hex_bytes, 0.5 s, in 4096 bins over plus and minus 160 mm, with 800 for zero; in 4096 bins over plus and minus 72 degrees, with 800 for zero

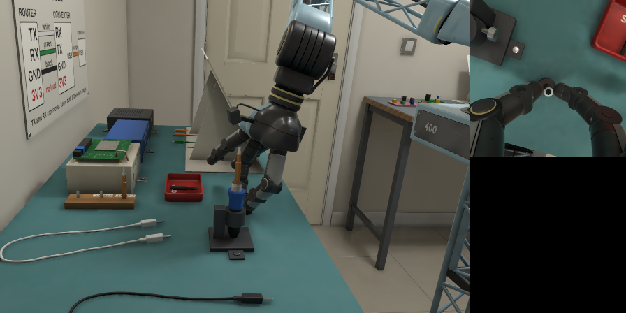R 44 297 683, -28 96 -5, -42 -8 90, 13, tips 0 -19 176, 30 124 157, 0 18 178, -30 125 157. Camera 1186, 2 31 95, 100 -6 0

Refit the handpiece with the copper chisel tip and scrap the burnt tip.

800800800800800800FFF8008A27BA8007B484080070A78D8007A884C
